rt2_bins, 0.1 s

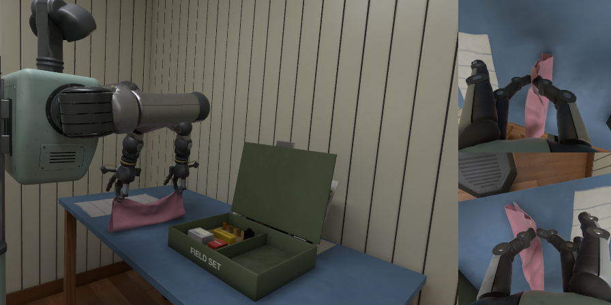R 345 178 930, -7 28 -96, 12 96 27, 0, tips 0 -6 145, 23 78 145, 0 10 145, -23 78 145. L 609 149 931, 13 26 -96, -8 -96 -27, 0, tips 0 5 145, 23 -85 142, 0 -11 146, -23 -87 141. Base. Camera -175 -929 1266, 71 70 -11, 70 -71 7

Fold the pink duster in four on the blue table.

0 128 122 126 126 127 130 255 128 128 128 128 128 128 128 128 128 128 128 128 128 124 127 126 128 130 255 128 128 128 128 128 128 128 128 128 128 128 128 128 128 128
